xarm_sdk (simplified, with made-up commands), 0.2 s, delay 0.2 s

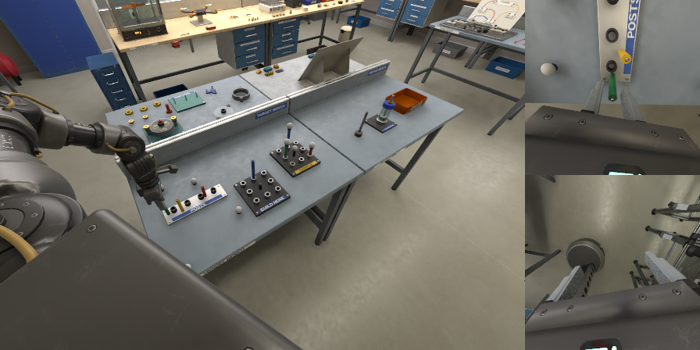R 391 -498 374, 0 0 -100, 0 -100 0, 110. L 322 605 88, 0 0 -100, -60 -80 0, 32. Base. Head 32 49. Camera 117 41 778, 56 35 -75, 52 -85 0
right.set_servo_cartesian([391.0, -497.9, 373.8, 180.0, 0.0, 0.0])
right.set_gripper_position(850)
left.set_servo_cartesian([321.6, 604.7, 88.2, 179.8, 0.0, -36.7])
left.set_gripper_position(245)
base.move(0.0, 0.0, 0.0)
head.move(31.5, 48.7)

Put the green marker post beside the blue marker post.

right.set_servo_cartesian([390.6, -498.2, 373.8, 180.0, 0.0, 0.0])
left.set_servo_cartesian([321.6, 604.2, 88.1, 179.9, -0.1, -36.7])
left.set_gripper_position(0)
